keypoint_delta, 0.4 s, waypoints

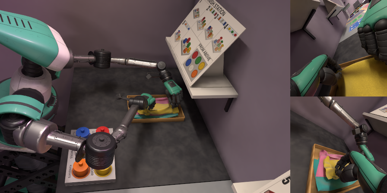R 76 854 941, 10 96 26, 36 -28 89, 0, tips 15 44 122, 20 57 125, 4 55 124, -13 52 121, -28 54 110. L 233 854 975, 18 95 -24, -51 30 81, 0, tips 14 -45 122, 21 -56 126, 4 -56 124, -13 -52 122, -27 -54 109. Base. Camera 1694, 6 64 77, 100 -10 0

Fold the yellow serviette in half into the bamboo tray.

R502514487499500501499500501t502513494i500490496m500498499r500501500l500500500 L505511483494503510493505509t503487494i500513495m501503498r500499500l500500500 B500500500
